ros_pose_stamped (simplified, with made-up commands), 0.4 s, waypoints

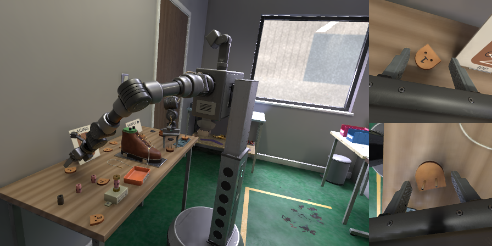R 295 121 31, -11 13 -99, 79 61 0, 72. L 495 670 54, 68 15 -72, 22 -98 0, 71. Base. Camera -401 1191 544, 47 -84 -26, -85 -51 9
right_pose: {position: {x: 0.2953, y: 0.1209, z: 0.0310}, orientation: {x: -0.441, y: -0.893, z: -0.036, w: 0.078}}
right_gripper: {position: 0.0722}
left_pose: {position: {x: 0.4951, y: 0.6705, z: 0.0538}, orientation: {x: -0.922, y: -0.102, z: -0.371, w: 0.040}}
left_gripper: {position: 0.0713}
base: {forward: 0.0000, left: 0.0000, turn_left: 0.000}

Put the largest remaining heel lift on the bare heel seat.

right_pose: {position: {x: 0.2948, y: 0.1208, z: 0.0226}, orientation: {x: -0.441, y: -0.893, z: -0.037, w: 0.077}}
left_pose: {position: {x: 0.4952, y: 0.6705, z: 0.0543}, orientation: {x: -0.922, y: -0.102, z: -0.371, w: 0.040}}
